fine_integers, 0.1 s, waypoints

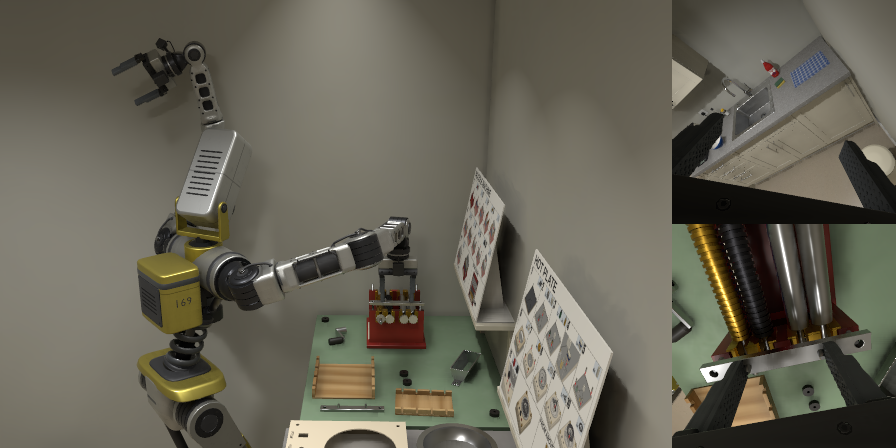R 524 -247 1018, -6 -6 -100, 77 -64 -1, 73. L -21 277 1624, -78 47 -42, 59 31 -75, 110. Base. Camera -745 -1627 1806, 58 76 -29, 79 -61 -1
52360,-24689,101760,28151,13238,-1283,7301,-2104,27658,162445,-13748,-14704,2741,11000,0,0,0

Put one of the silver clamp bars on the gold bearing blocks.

52356,-24685,101004,28151,13240,-1282,6302,-2094,27681,162442,-13809,-14629,2695,11000,0,4,0
